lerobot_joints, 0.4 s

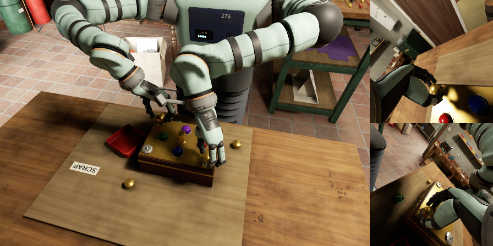R joints 94 59 -74 96 137 -69 -19, 506 -79 115, 0 -1 -100, 2 100 -1, 28, tips 13 19 104, 20 59 105, 5 60 105. L joints 112 34 -93 78 110 -110 147, 606 74 114, 0 0 -100, -72 -70 0, 28, tips 13 -19 104, 21 -59 105, 5 -59 105. Torso joints 211. Base. Camera 947 119 558, -68 -20 -70, -26 97 -2
{"right_j1.pos": 94.4, "right_j2.pos": 58.7, "right_j3.pos": -74.1, "right_j4.pos": 95.7, "right_j5.pos": 137.4, "right_j6.pos": -69.0, "right_j7.pos": -19.3, "right_grip.pos": 34, "right_thumb_x.pos": 12.9, "right_thumb_y.pos": 19.2, "right_thumb_z.pos": 104.2, "right_index_x.pos": 20.4, "right_index_y.pos": 59.3, "right_index_z.pos": 105.2, "right_middle_x.pos": 5.4, "right_middle_y.pos": 59.9, "right_middle_z.pos": 105.0, "left_j1.pos": 112.0, "left_j2.pos": 34.1, "left_j3.pos": -92.9, "left_j4.pos": 78.1, "left_j5.pos": 110.1, "left_j6.pos": -110.4, "left_j7.pos": 147.0, "left_grip.pos": 34, "left_thumb_x.pos": 13.1, "left_thumb_y.pos": -19.0, "left_thumb_z.pos": 104.3, "left_index_x.pos": 20.5, "left_index_y.pos": -59.1, "left_index_z.pos": 105.0, "left_middle_x.pos": 5.0, "left_middle_y.pos": -59.4, "left_middle_z.pos": 105.0, "t1.pos": 211.0, "forward.pos": 0.0, "left.pos": 0.0, "turn_left.pos": 0.0}

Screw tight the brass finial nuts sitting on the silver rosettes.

{"right_j1.pos": 93.3, "right_j2.pos": 48.7, "right_j3.pos": -69.6, "right_j4.pos": 79.6, "right_j5.pos": 157.4, "right_j6.pos": -96.9, "right_j7.pos": -42.9, "right_grip.pos": 35, "right_thumb_x.pos": 13.0, "right_thumb_y.pos": 19.0, "right_thumb_z.pos": 104.3, "right_index_x.pos": 20.4, "right_index_y.pos": 58.9, "right_index_z.pos": 105.2, "right_middle_x.pos": 5.3, "right_middle_y.pos": 60.0, "right_middle_z.pos": 104.9, "left_j1.pos": 116.8, "left_j2.pos": 21.8, "left_j3.pos": -103.1, "left_j4.pos": 56.7, "left_j5.pos": 135.9, "left_j6.pos": -124.5, "left_j7.pos": 172.2, "left_grip.pos": 34, "left_thumb_x.pos": 13.2, "left_thumb_y.pos": -18.7, "left_thumb_z.pos": 104.3, "left_index_x.pos": 20.5, "left_index_y.pos": -59.0, "left_index_z.pos": 105.0, "left_middle_x.pos": 4.9, "left_middle_y.pos": -59.5, "left_middle_z.pos": 105.0, "t1.pos": 211.0, "forward.pos": 0.1, "left.pos": 0.0, "turn_left.pos": 0.0}
